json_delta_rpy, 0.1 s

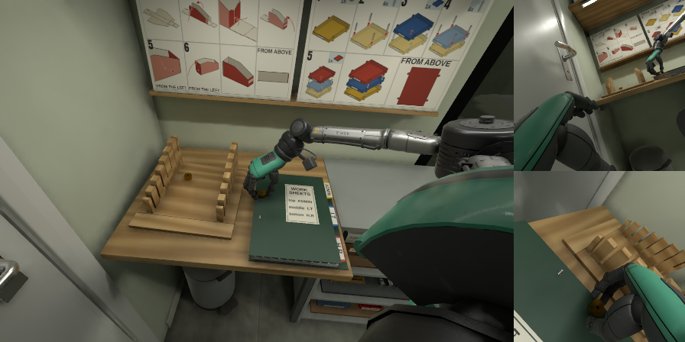R 461 -376 865, 0 0 -100, 45 90 0, 24, tips 15 25 125, 24 65 126, 5 63 124, -10 43 56, -22 42 51. L 218 199 780, 44 -68 -59, -62 25 -75, 96, tips 15 12 123, 21 -106 124, 4 -106 125, -13 -107 122, -28 -104 102. Base. Head -38 36. Camera 103 -54 1353, 59 -49 -64, -61 -79 5

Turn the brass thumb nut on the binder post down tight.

{"right": {"position": {"x": -0.5, "y": 0.5, "z": 0.1}, "rotation": {"roll": 0.1, "pitch": -0.1, "yaw": 12.0}, "grip": 0.35, "middle": {"middle_x": 1.0, "middle_y": 0.0, "middle_z": 0.0}, "ring": {"ring_x": 0.0, "ring_y": 1.0, "ring_z": -1.0}, "little": {"little_x": -1.0, "little_y": 1.0, "little_z": 1.0}}}
